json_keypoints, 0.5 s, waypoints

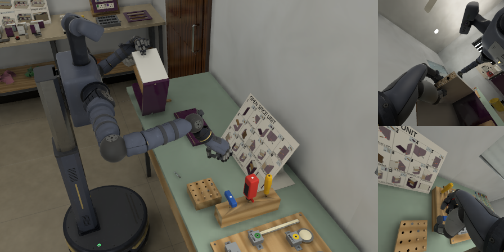R 470 -561 1095, 1 0 -100, 88 -47 1, 10, tips 17 28 106, 18 62 107, 7 44 74, -10 41 66, -21 39 60. L 395 230 1210, -4 -93 -37, 2 37 -93, 9, tips 15 -34 124, 23 -58 125, 6 -58 125, -10 -43 56, -22 -42 51. Base. Camera -46 -1445 2086, 31 72 -63, 92 -39 1
{"right": {"points": [467.9, -560.9, 1215.3, 456.6, -553.9, 1095.2, 482.6, -567.9, 1095.5], "thumb": [17.3, 28.1, 106.1], "index": [18.0, 61.6, 107.1], "middle": [6.6, 43.5, 74.0], "ring": [-9.8, 40.6, 65.7], "little": [-21.2, 39.0, 59.6]}, "left": {"points": [398.9, 340.7, 1254.6, 394.9, 234.9, 1196.3, 394.4, 224.1, 1223.2], "thumb": [14.6, -33.7, 123.7], "index": [23.0, -57.8, 125.4], "middle": [6.4, -57.8, 125.1], "ring": [-10.5, -43.0, 55.7], "little": [-22.0, -41.8, 50.7]}, "base": [0.0, 0.0, 0.000]}

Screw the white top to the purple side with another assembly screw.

{"right": {"points": [419.9, -492.1, 1174.3, 407.1, -492.9, 1054.2, 434.4, -490.5, 1054.4], "thumb": [17.3, 30.1, 106.1], "index": [17.7, 63.3, 108.3], "middle": [5.6, 43.5, 74.0], "ring": [-9.8, 40.6, 66.4], "little": [-21.0, 39.1, 60.0]}, "left": {"points": [398.8, 340.0, 1254.7, 394.8, 232.6, 1200.4, 394.3, 225.1, 1218.9], "thumb": [19.9, -78.8, 96.8], "index": [18.3, -28.9, 109.4], "middle": [4.4, -33.2, 110.1], "ring": [-10.7, -43.3, 55.6], "little": [-21.5, -41.8, 50.6]}}
